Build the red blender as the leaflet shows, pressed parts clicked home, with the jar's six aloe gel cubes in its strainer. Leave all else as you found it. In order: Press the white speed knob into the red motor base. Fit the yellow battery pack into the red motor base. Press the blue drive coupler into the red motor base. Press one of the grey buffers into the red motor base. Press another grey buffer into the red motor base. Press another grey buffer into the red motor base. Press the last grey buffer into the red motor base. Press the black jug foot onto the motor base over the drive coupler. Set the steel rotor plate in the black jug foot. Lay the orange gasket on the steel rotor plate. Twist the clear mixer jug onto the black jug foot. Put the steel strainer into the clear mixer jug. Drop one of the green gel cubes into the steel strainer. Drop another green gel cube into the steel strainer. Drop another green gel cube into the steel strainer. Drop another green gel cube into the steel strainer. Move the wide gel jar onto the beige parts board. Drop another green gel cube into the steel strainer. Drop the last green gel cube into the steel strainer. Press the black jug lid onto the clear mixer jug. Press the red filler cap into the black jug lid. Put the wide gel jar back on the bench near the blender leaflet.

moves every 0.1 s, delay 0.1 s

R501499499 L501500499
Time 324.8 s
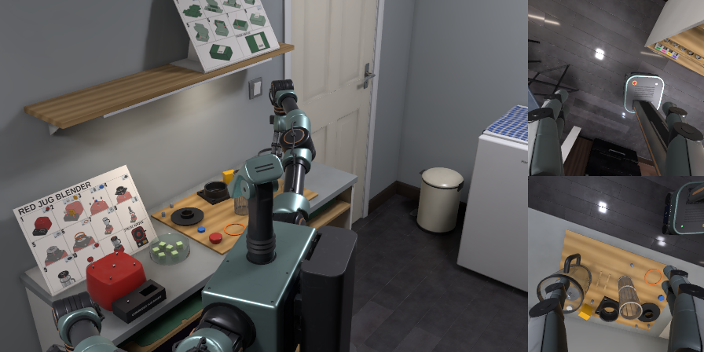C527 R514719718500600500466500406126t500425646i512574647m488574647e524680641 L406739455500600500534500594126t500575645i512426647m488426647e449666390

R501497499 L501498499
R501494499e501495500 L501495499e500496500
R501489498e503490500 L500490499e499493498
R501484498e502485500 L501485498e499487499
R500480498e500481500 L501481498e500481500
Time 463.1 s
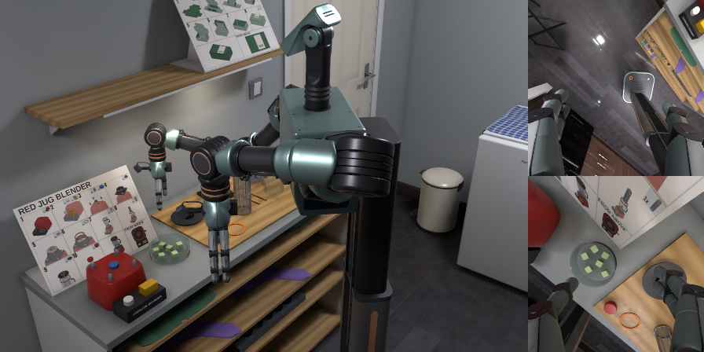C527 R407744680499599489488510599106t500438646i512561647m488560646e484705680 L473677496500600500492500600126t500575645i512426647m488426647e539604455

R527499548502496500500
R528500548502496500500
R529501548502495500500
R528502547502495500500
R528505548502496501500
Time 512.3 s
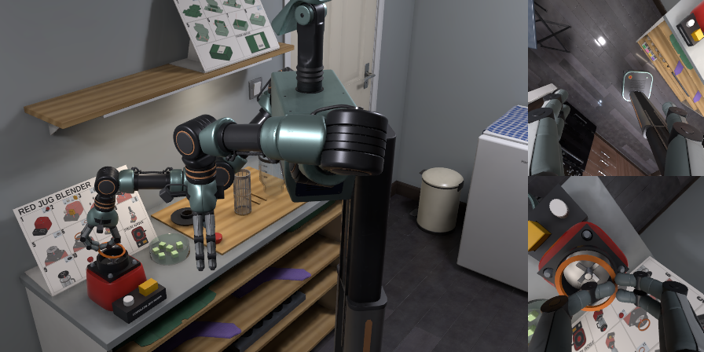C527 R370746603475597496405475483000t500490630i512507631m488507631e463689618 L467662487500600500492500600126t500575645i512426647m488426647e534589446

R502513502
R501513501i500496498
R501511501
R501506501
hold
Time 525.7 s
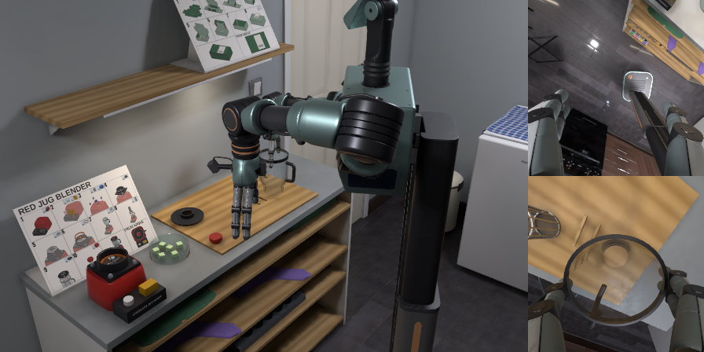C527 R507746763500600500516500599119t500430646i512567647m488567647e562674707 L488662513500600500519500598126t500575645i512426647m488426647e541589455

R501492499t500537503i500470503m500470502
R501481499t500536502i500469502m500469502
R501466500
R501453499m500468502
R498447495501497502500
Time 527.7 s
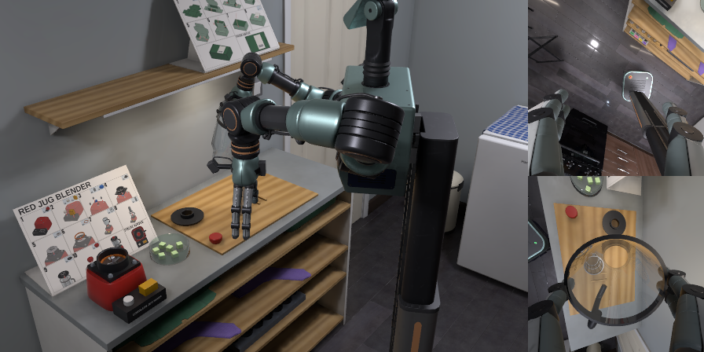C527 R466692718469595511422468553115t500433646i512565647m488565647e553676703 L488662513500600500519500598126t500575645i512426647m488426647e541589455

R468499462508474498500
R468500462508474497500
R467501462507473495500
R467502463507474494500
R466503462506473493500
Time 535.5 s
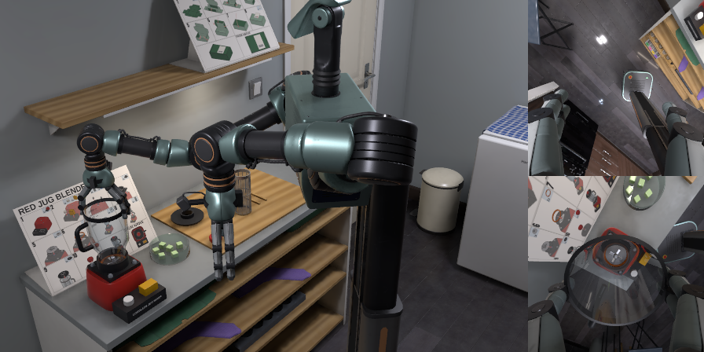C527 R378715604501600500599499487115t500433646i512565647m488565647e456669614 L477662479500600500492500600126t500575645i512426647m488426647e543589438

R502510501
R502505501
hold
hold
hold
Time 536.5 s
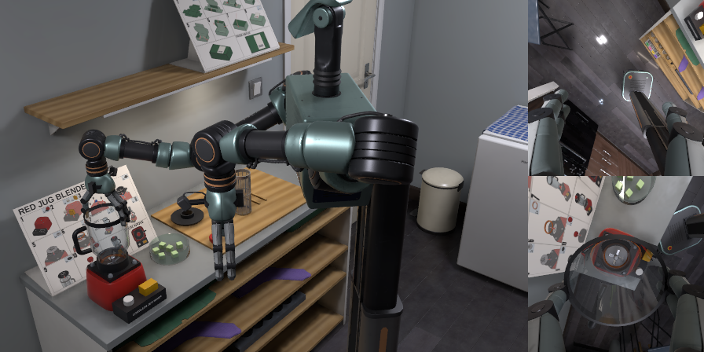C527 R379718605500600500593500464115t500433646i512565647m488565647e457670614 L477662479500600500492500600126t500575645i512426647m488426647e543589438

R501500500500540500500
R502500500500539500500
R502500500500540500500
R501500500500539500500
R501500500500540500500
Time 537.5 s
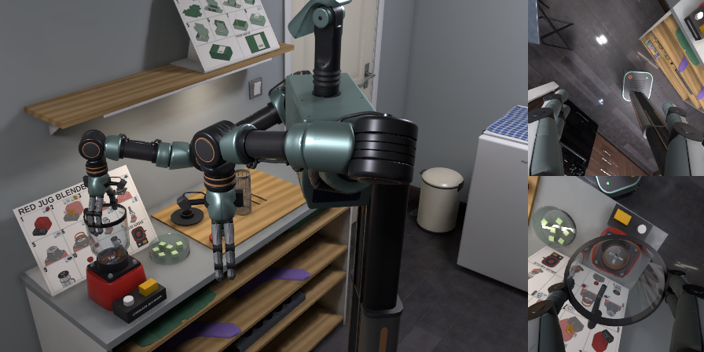C527 R379718605500600500468500405115t500433646i512565647m488565647e457670615 L477662479500600500492500600126t500575645i512426647m488426647e543589438

R502500501500539500500
R502500501500540500500
R501500501500540499500
R501500500500540499500
R502500501501540500500
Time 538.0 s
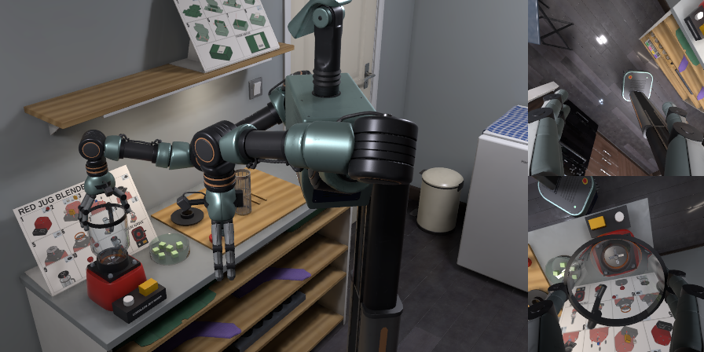C527 R379718605501600499417500444115t500433646i512565647m488565647e457670615 L477662479500600500492500600126t500575645i512426647m488426647e543589438

R502500501501540500500
R501500500500540499500
R501500500500539499500
R501500501500540500500
R501500501500539500500
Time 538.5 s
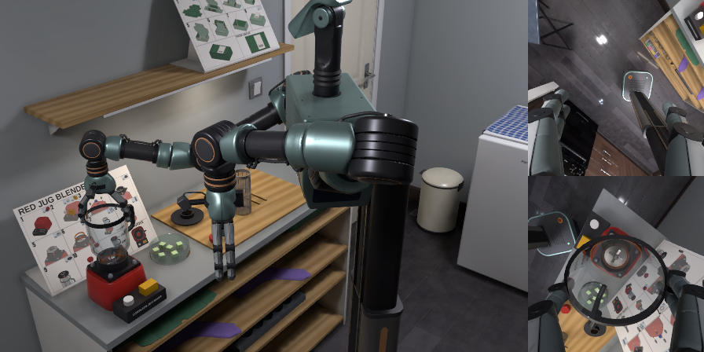C527 R379718605500600500401500515115t500433646i512565647m488565647e457671615 L477662479500600500492500600126t500575645i512426647m488426647e543589438

R501500501500539499500
R501500501500539499500
R501500501500540500500
R501500501500539500500
R501500501500540500500
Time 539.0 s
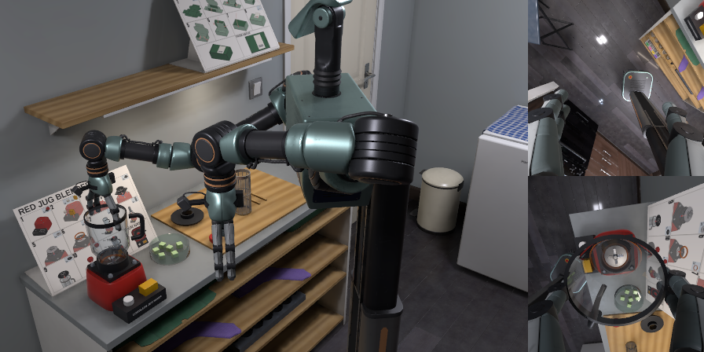C527 R379718605500600500435500576115t500433646i512565647m488565647e457671614 L477662479500600500492500600126t500575645i512426647m488426647e543589438

R501500501500540500500
R501500501500540500500
R501500501500540499500
R501500501500540499500
R501500501500540500500
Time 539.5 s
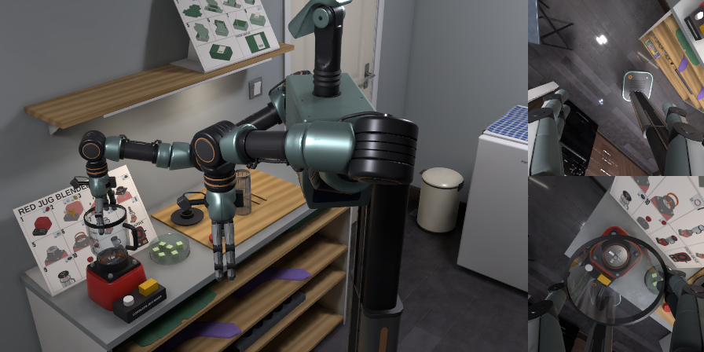C527 R379718605501600500510500600115t500433646i512565647m488565647e457670614 L477662479500600500492500600126t500575645i512426647m488426647e543589438

R501500501501540500500
R501499501501539500500
R501500501500540500500
R501500501500539500500
R501500501500537499500
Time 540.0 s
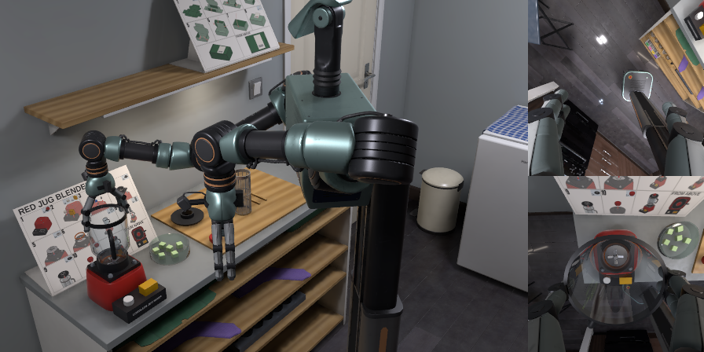C527 R379718605500600500574500568115t500433646i512565647m488565647e457670615 L477662479500600500492500600126t500575645i512426647m488426647e543589438

R501500501500534499500
R501500501500523500500
R502500501501510500500
hold
hold
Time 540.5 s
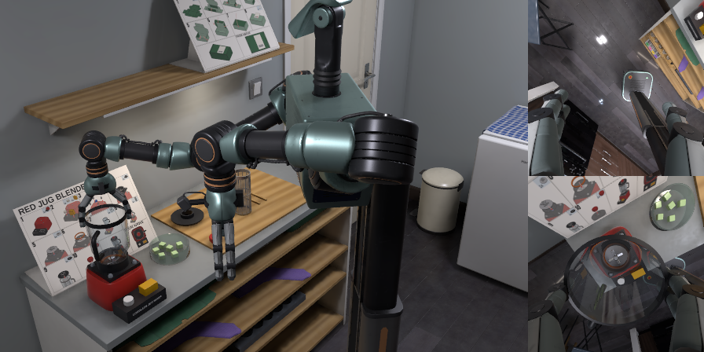C527 R379718605500600500592500538115t500433646i512565647m488565647e457670614 L477662479500600500492500600126t500575645i512426647m488426647e543589438

R501498501500500500500
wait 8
R502499501t500523504i500480503m500479503
Rt500505501i500495501m500495501
Rt500499500i500501500m500501500
Rt500498500i500502500m500502500
Rt500497500i500503500m500503500
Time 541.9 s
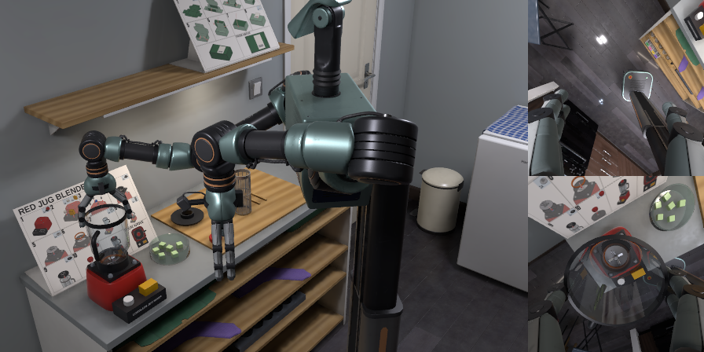C527 R379718605500600500592500538121t500430645i512568646m488568646e457671614 L477662479500600500492500600126t500575645i512426647m488426647e543589438

Rt500496501i500505501m500505501
Rt500490498i500510498m500510498
Rt500492498
Rm500504498
R501499501t500499499
hold
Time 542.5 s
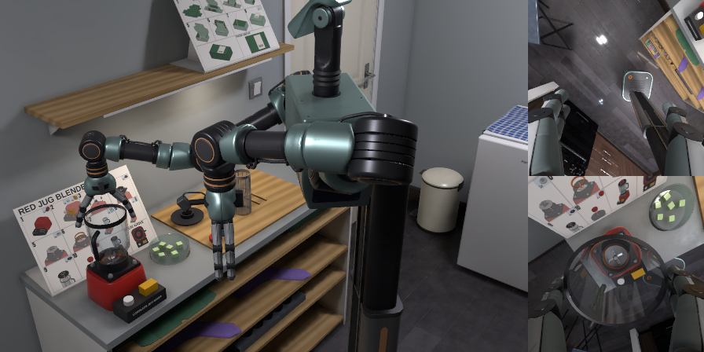C527 R379718605500600500592499538126t500420643i512578645m488577645e457671614 L477662479500600500492500600126t500575645i512426647m488426647e543589438

Rt500501500
R502497501500499500500
R502490501499494500500
R501485501499484500500
R501488502499466500500
R502494501500450500500
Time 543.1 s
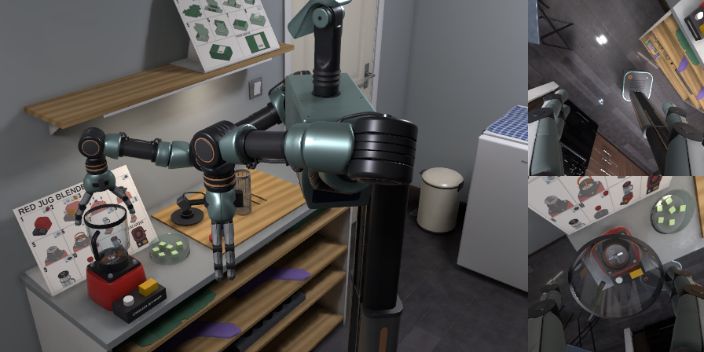C527 R379714604500600500585500553126t500421643i512578645m488578644e456669615 L477662479500600500492500600126t500575645i512426647m488426647e543589438

R502498501500443500500
R502498501499441500500
R501498501499441500500
R501499501499441500500
R502499501500442501500
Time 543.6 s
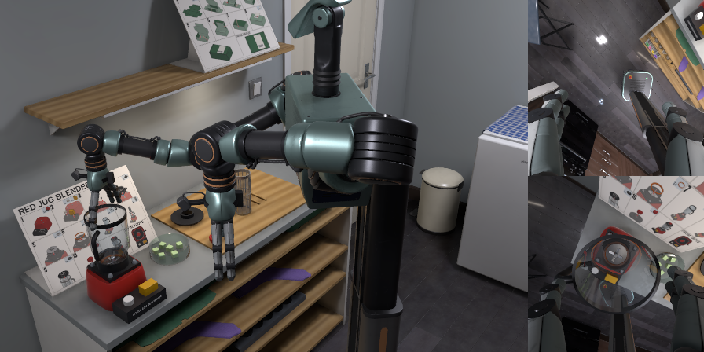C527 R379713604501600500507500600126t500421643i512578645m488578644e456669615 L477662479500600500492500600126t500575645i512426647m488426647e543589438

R502499501499442501500
R502499501499441500500
R501499502500441500500
R501499501500442500500
R502499501499443500500
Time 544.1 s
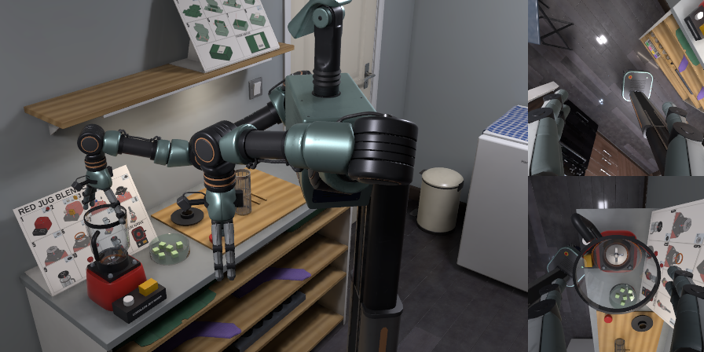C527 R379713605501600500415501553126t500421643i512578644m488578644e456669614 L477662479500600500492500600126t500575645i512426647m488426647e543589438

R502499501499443500500
R502499501499442500500
R501499501499440501500
R501499501499441501500
R502500501500442500500
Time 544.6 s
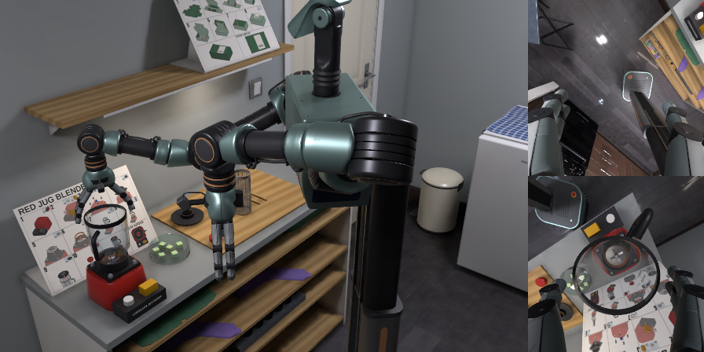C527 R379713604501600499418500443126t500421643i512578644m488578644e456669615 L477662479500600500492500600126t500575645i512426647m488426647e543589438

R502500501500442500500
R501500501499441500500
R501501501499441500500
R502501502500445500500
R502504501500454501500
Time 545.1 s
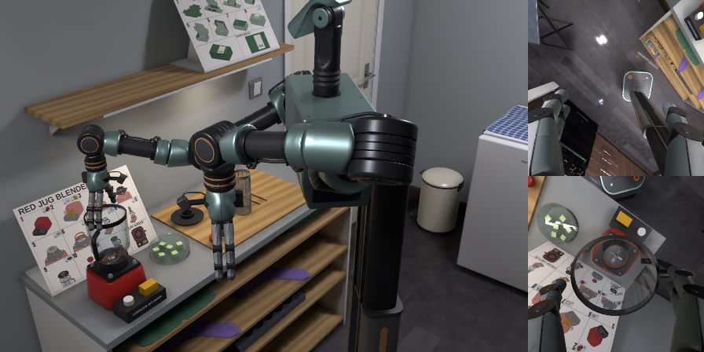C527 R379714604501600500510500400126t500421643i512578644m488578644e456669614 L477662479500600500492500600126t500575645i512426647m488426647e543589438

R502510501499471501500
R502513501500488500500
R501508501
R501501501
hold
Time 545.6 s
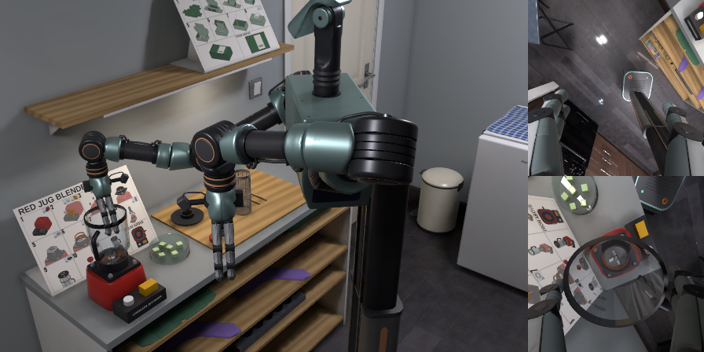C527 R379719604501600500545500411126t500421643i512578644m488578644e457670614 L477662479500600500492500600126t500575645i512426647m488426647e543589438

hold
Rt500506502i500494502m500496502
hold
Rt500505502
Ri500494501m500496501
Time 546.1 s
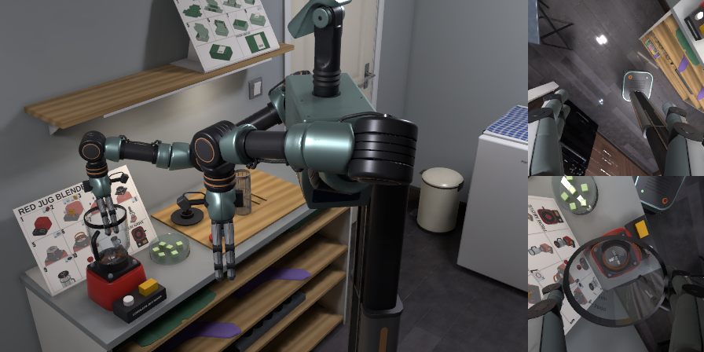C527 R379719605501600500545500411126t500426645i512573646m488575646e457670614 L477662479500600500492500600126t500575645i512426647m488426647e543589438

Ri500494500m500494500
Rt500505500i500495500m500494500
Rt500501500i500495500m500495500
Rt500499500i500495500m500495500
R502500501i500499500m500494500
R501502501t500511503i500494502m500494502
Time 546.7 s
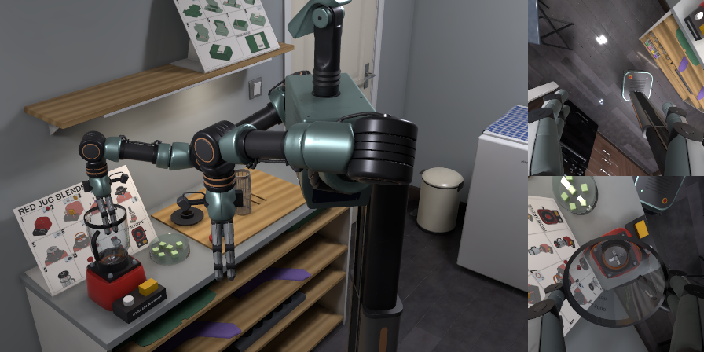C527 R379719604501600500545500411123t500426645i512566646m488566646e457671614 L477662479500600500492500600126t500575645i512426647m488426647e543589438

R501502501t500527505i500484503m500485503
R501503501t500540504i500473503m500474504
Rt500538503i500470503m500471503
R502503500t500535503i500469503m500469503
R502503500500504500500i500468503
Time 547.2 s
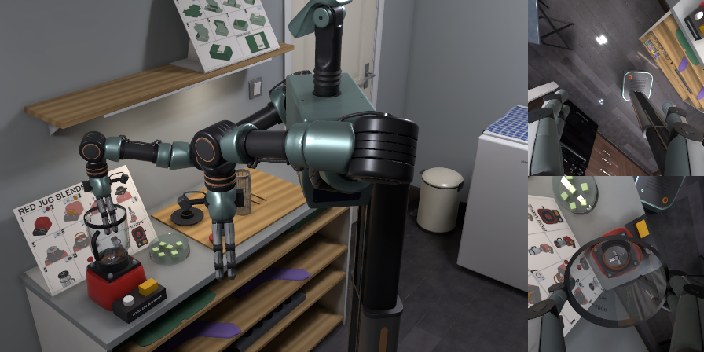C527 R379719605500600500544500410115t500434646i512566646m488566646e457670615 L477662480500600500492500600126t500575645i512426647m488426647e543589438

R502502500500514500500
R502502500500526500500
R502503500500534500500
R502502500500539499500
R502502500500540499500
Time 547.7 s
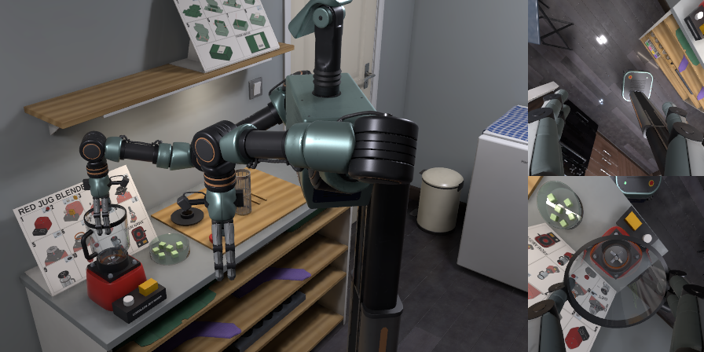C527 R379719605500600500506500400115t500433646i512566646m488566646e457670615 L477662479500600500492500600126t500575645i512426647m488426647e543589438

R501502500500540500500
R501502500500540500500
R501503500500541500500
R501502500501541499500
R501502501501540499500
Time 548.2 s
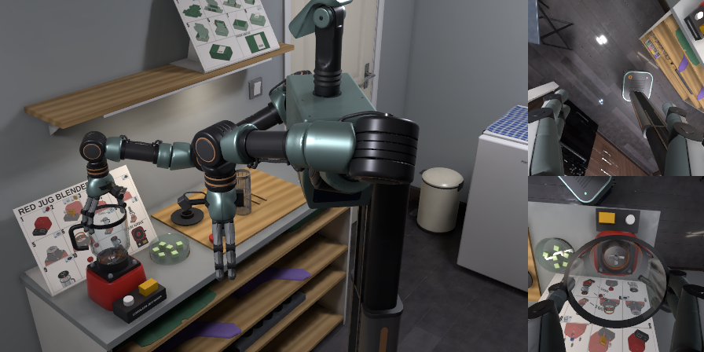C527 R379719605500600499438500422115t500433646i512566646m488566646e457671615 L477662479500600500492500600126t500575645i512426647m488426647e543589438

R501503501500540500500
R501503501500540500500
R501502501500541499500
R501502501500541499500
R501503501500541500500
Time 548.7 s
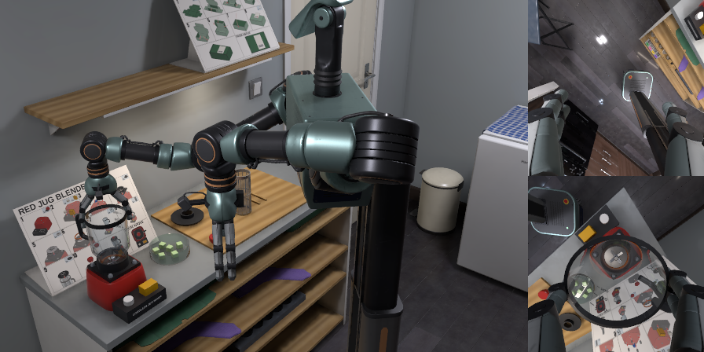C527 R379719605500600499400500491115t500433646i512566646m488566646e457671615 L477662479500600500492500600126t500575645i512426647m488426647e543589438

R502503501501540500500
R502502502501540499500
R501502502500541499500
R502503502500541500500
R502503502500540500500
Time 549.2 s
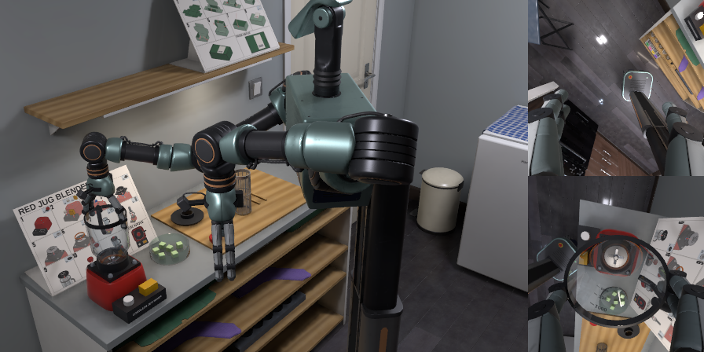C527 R379719604499600500415499553115t500434646i512566646m488566646e458671614 L477662479500600500492500600126t500575645i512426647m488426647e543589438

R502502502500539499500
R502502502500536499500
R502503502500528500500
R502503502500515500500
hold
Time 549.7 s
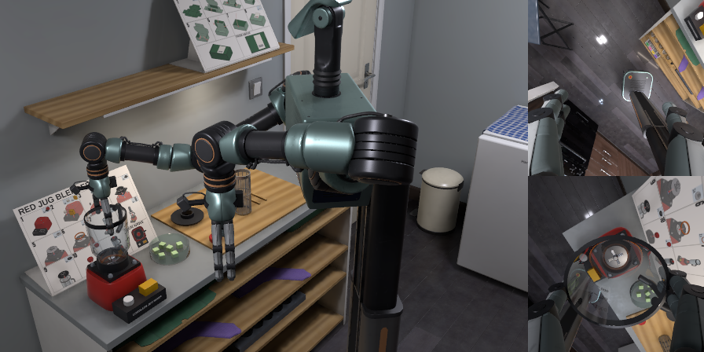C527 R379719604499600500461499592115t500434646i512566646m488566646e458671614 L477662479500600500492500600126t500575645i512426647m488426647e543589438

hold
hold
R502504502500504500500
R502506502500508500500
R502507503500511499500
R502508503500512499500
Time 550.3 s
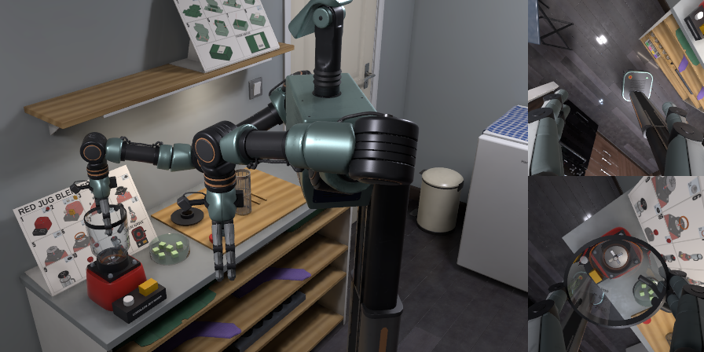C527 R379720604499600500468499595115t500434646i512566646m488566646e457671614 L477662479500600500492500600126t500575645i512426647m488426647e543589438

R503508502500512499500
R503509502500512499500
R503509503500512499500
R503509503500512499500
R503509502500513499500
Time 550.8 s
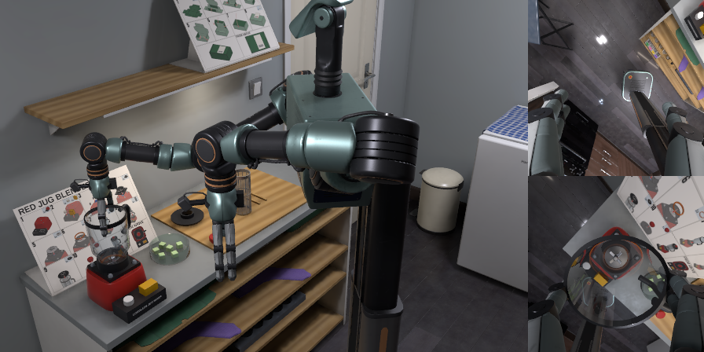C527 R379720604499600500485499599115t500434646i512566646m488566646e457671614 L477662479500600500492500600126t500575645i512426647m488426647e543589438

R503509502500513499500
R503509503500513499500t500533503m500468503
R503509503500513499500
R503510502500510499500
R503509502500508499500
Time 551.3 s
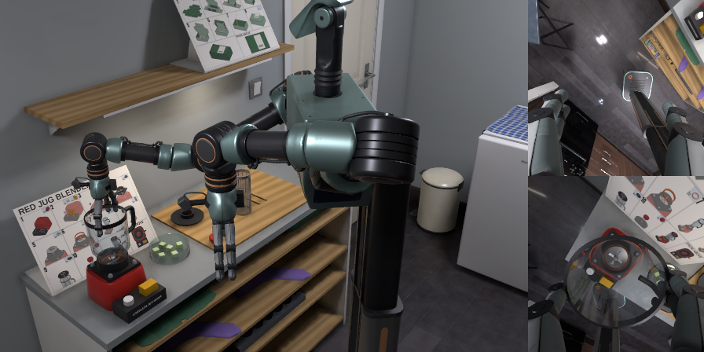C527 R379720604499600501505499600115t500433646i512565646m488566646e457671614 L477662479500600500492500600126t500575645i512426647m488426647e543589438

R500500502500500500500
hold
hold
hold
hold
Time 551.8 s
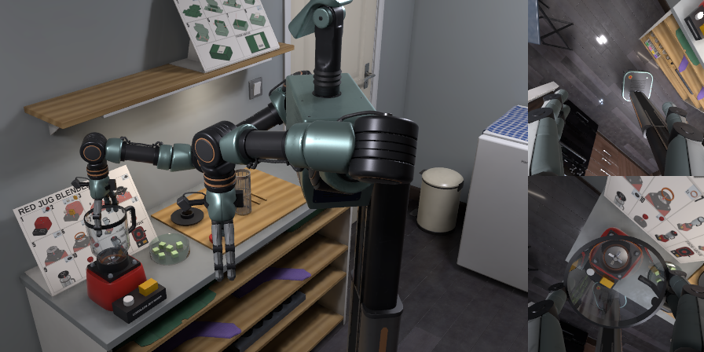C527 R379720604499600501506499600115t500434646i512566646m488566646e458671614 L477662479500600500492500600126t500575645i512426647m488426647e543589438

Rt500531504i500469503m500469504
Rt500515503i500485503m500485503
Rt500499500i500500501m500500501
Rt500499500i500502500m500501500
Rt500498500i500502500m500502500
Rt500498501i500503500m500503500
Rt500493499i500509499m500509499
Rt500490497i500510498m500511498
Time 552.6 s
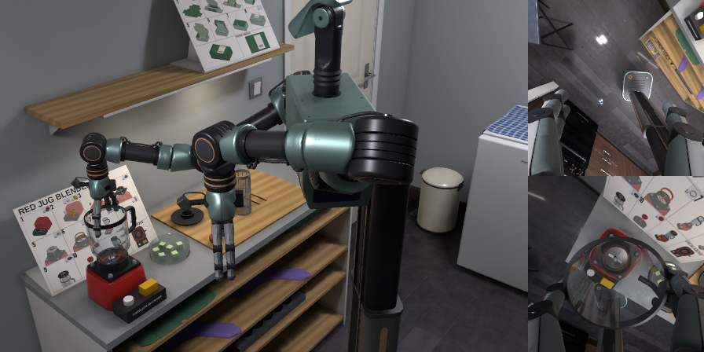C527 R378720604499600501507499600126t500428645i512570646m488571646e458671614 L477662479500600500492500600126t500575645i512426647m488426647e543589438

Rt500491496i500506498m500506498
Rt500496499m500501499
Rt500500501
Rt500502501
hold
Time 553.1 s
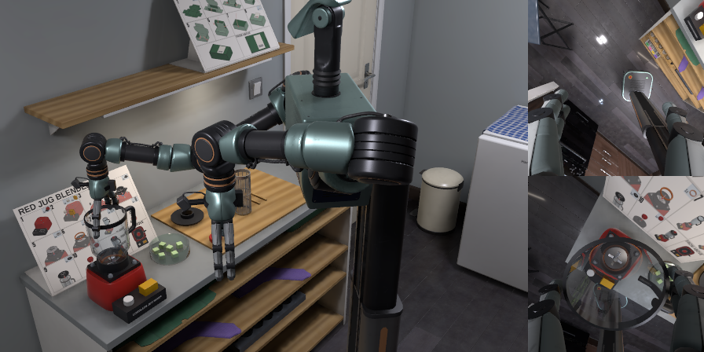C527 R378720605499600501507499600126t500419643i512578644m488578644e458671614 L477662479500600500492500600126t500575645i512426647m488426647e543589438

R502495501
R502488501
R501484501
R502484501
R502488501
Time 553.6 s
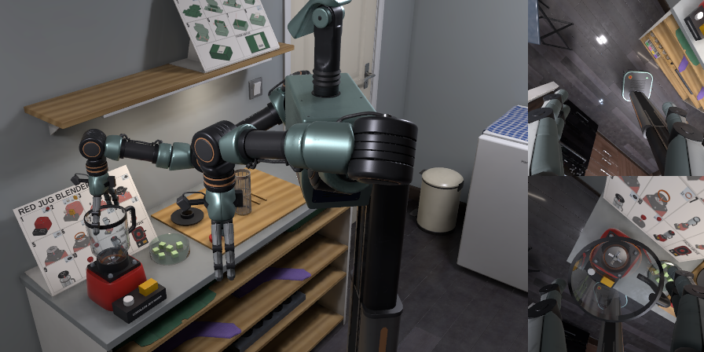C527 R378716605499600501507499600126t500421643i512578644m488578644e457671614 L477662479500600500492500600126t500575645i512426647m488426647e543589438

hold
hold
hold
hold
hold
R505491506500497504500t500505502i500496502m500496502
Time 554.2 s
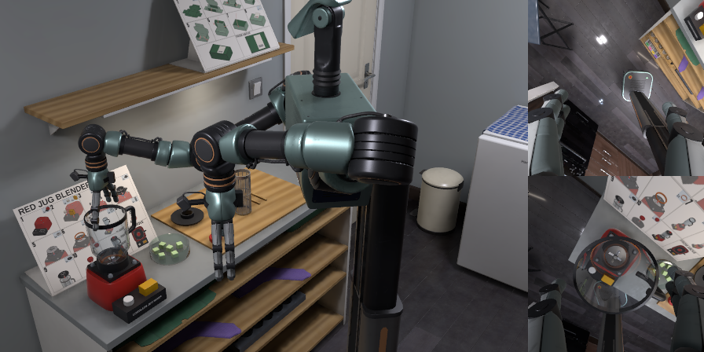C527 R378713605499600501507499600126t500421643i512578644m488578644e457670614 L477662479500600500492500600126t500575645i512426647m488426647e543589438

R510484512500494509500t500512502i500489502m500489502
R515486519500491512500t500512502i500489502m500489502
R518491524501489515500
R520494527501488516500t500502500i500495500m500495500
R525494535503484514500t500501500
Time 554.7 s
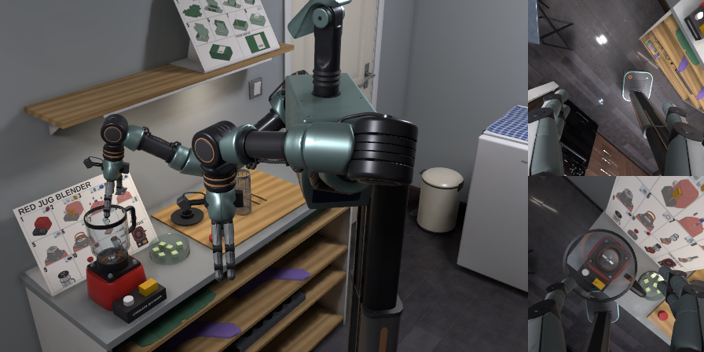C527 R385708614476597499491498600115t500433646i512566647m488566647e469687620 L477662479500600500492500600126t500575645i512426647m488426647e543589438

R529495543505479510500
R530500544506478502500t500499500i500499500m500499500
R527506541506480495500t500504501i500496501m500496501
R518512528504487494500t500501500i500499500m500499500
R509516513502494496500i500501500m500501500
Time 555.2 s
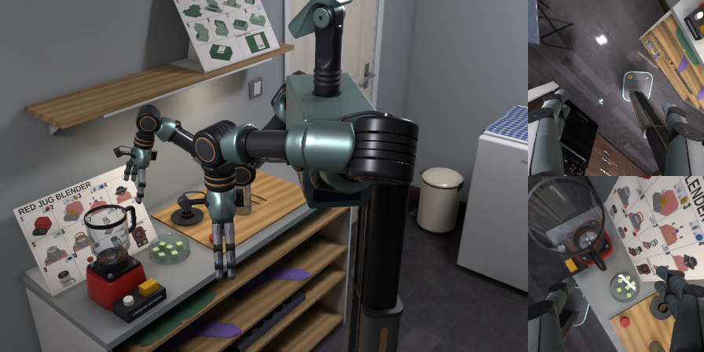C527 R398709634473596499458489590109t500436646i512562647m488562647e481695641 L477662480500600500492500600126t500575645i512426647m488426647e543589438

R504512504
hold
hold
hold
R501499501
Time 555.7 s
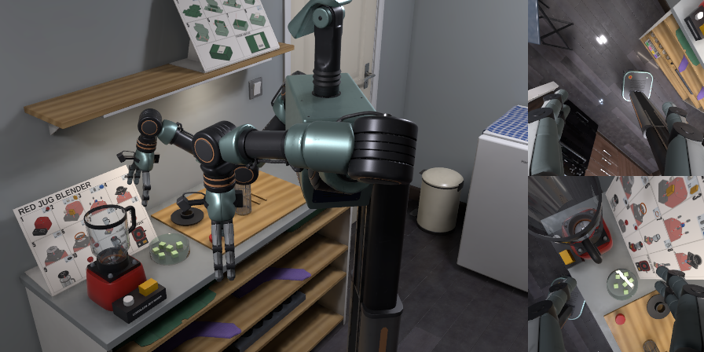C527 R398712635474597499456489589112t500435646i512564647m488564647e482696642 L477662479500600500492500600126t500575645i512426647m488426647e543589438

B492502500
B477506500
B464510500
B459511500
B466509500
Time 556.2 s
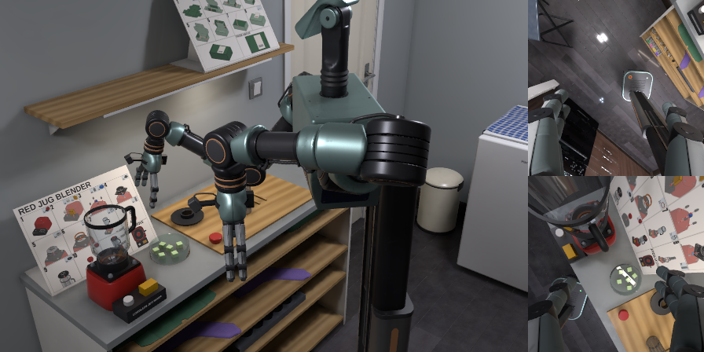C527 R407713634475597499456490589112t500435646i512564647m488564647e491696641 L485662478501600500492500600126t500575645i512426647m488426647e552590436

B481505500
hold
hold
hold
R496502501500499500500
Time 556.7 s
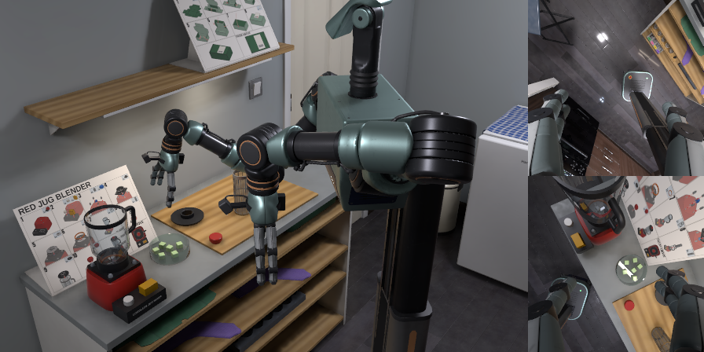C527 R416713632474597499457489589112t500435646i512564647m488564647e500695639 L495663476500600500492500600126t500575645i512426647m488426647e561588435

hold
hold
hold
hold
hold
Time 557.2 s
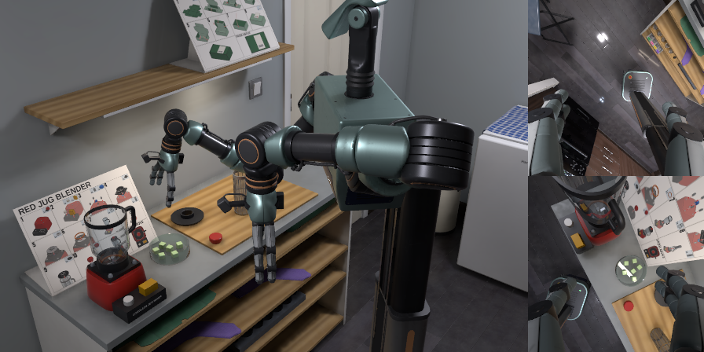C527 R418712631473596499456489589112t500435646i512564647m488564647e500696639 L496662476499600500492500600126t500575645i512426647m488426647e561590434

hold
R505502510500497498500t500506500i500495500m500494500
R516503520501493497500t500512500i500488500m500488500
R525505533502487496500t500511500i500488500m500488500
R530508541502482494500t500508500i500490500m500495500 L506498501
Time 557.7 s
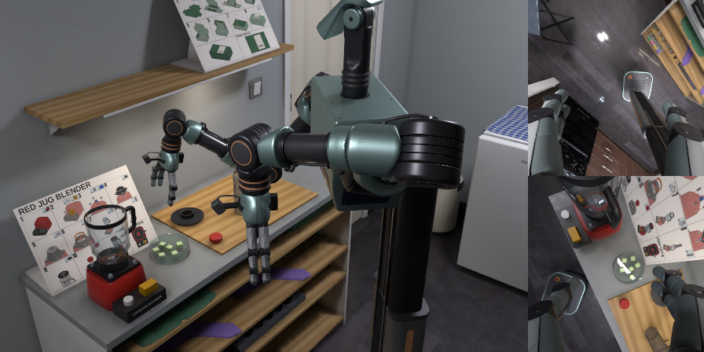C527 R421714639478598498447489584092t500444646i512554647m488554647e503695648 L494662476500600500492500600126t500575645i512426647m488426647e561589434

R530509545502478493500t500505500i500495500m500495500
R528511545502477493500t500497500i500499500m500499500
R528511546502476493500t500499500i500496500m500494500
R530510545502476493500t500502500i500499500m500498500
R531509543501477494500i500498500m500498500
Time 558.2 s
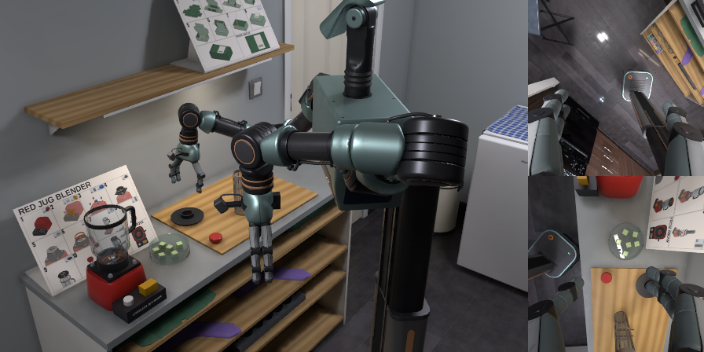C527 R434720661491599496418494557086t500446646i512549647m488549647e514688669 L494662476500600500492500600126t500575645i512426647m488426647e561589435

R532509543500478494500t500509500i500494500m500494500
R531509543499478494500t500502500i500501500m500501500
R530510545498477493500
R529510544497477494500m500503500
R529510544495476494500
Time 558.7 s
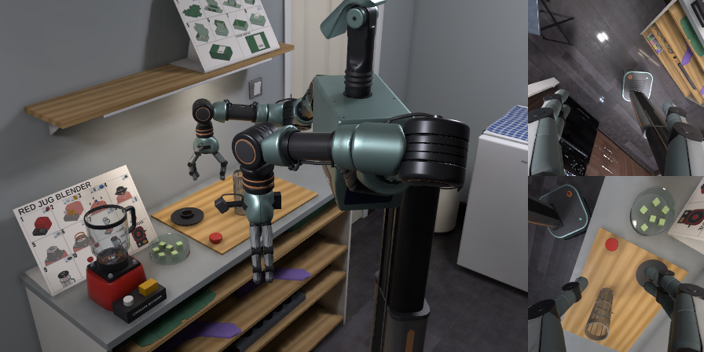C527 R450725684504600494402506519080t500451646i512548647m488548647e526673688 L495662476500600500492500600126t500575645i512426647m488426647e561589435

R530510545493475495500
R530510544492475497500
R530510544490476499500
R530510544489477500500
R528509541489479502500
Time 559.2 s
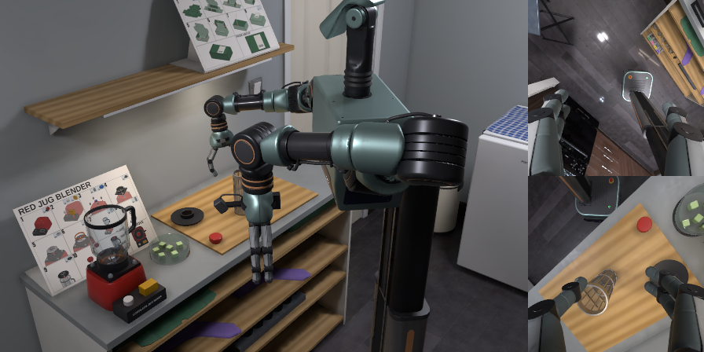C527 R465731708515597483404511474081t500450646i512549647m488549647e531661695 L495662476500600500492500600126t500575645i512426647m488426647e561589435

R525508536490482504500
R520506528493486504500
R514504518496490503500
R507501508498495501500
R503499502
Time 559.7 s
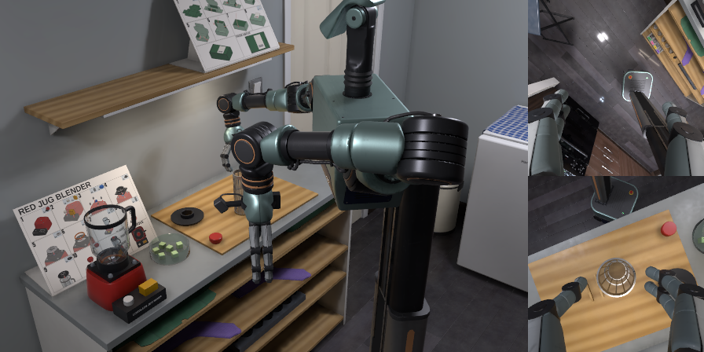C527 R475735724516595473414500449081t500450646i512549647m488549647e529661695 L495662477500600500492500600126t500575645i512426647m488426647e561589435

hold
hold
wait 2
R501499499
R501499498
hold
